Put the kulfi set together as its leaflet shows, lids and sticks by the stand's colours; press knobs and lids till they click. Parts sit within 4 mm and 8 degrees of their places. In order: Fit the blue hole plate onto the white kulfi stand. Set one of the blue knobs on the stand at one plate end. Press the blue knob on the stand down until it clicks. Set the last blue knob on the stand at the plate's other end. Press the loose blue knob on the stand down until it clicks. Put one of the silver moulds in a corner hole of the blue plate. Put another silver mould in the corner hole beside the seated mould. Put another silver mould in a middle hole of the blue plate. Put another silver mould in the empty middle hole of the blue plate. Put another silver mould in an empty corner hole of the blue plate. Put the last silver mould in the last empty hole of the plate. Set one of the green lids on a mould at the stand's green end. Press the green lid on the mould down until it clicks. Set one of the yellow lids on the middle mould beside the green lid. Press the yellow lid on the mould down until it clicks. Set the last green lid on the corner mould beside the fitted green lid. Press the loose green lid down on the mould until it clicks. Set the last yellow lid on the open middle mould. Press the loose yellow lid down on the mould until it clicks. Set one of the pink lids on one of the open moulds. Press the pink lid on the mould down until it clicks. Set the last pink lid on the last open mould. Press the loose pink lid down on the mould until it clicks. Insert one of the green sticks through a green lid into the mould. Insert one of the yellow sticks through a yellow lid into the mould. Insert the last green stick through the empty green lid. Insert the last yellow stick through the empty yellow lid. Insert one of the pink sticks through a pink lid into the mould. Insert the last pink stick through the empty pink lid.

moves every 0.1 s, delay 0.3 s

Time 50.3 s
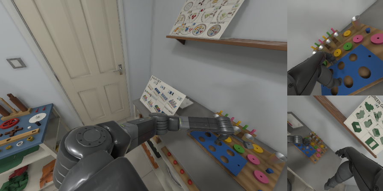C536 R607519243499600500576500565096t515488623i521606624m504606625r487607622l472604602e612523174 L617644334499600500414500449052t515486624i524420625m507420625r490460566l479461559e516597329 E550535

L499509500
L499519499
L499526498499499499500
L500524498
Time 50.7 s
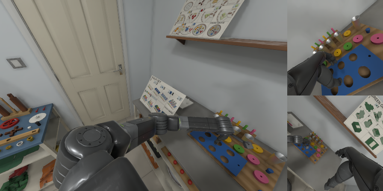C536 R607519243499600500576500565096t515488623i521606624m504606625r487607622l472604602e612523174 L616644334499600500414500449052t515486624i524420625m507420625r490460566l479461559e516597329 E550535

L499523499
L499518500
L498516500
L498513500
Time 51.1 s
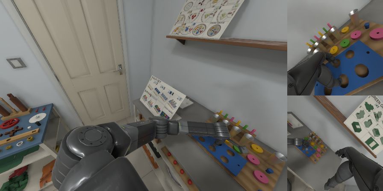C536 R607519243499600500576500565096t515488623i521606624m504606625r487607622l472604602e612523174 L617654333500600499414500449052t515486624i524420625m507420625r490460566l479461559e516601326 E550535

L499508500
hold
hold
Lm500499500
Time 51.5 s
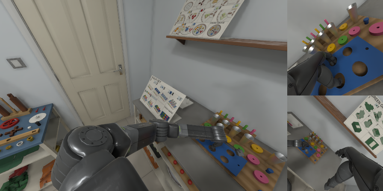C536 R607519243499600500576500565096t515488623i521606624m504606625r487607622l472604602e612523174 L617661333500600500414500449051t515486624i524420625m507420625r490460566l479461559e517603324 E550535

hold
L498499500t501500500
L498495500m499499501
L499493501t500495500i500506500m500505500
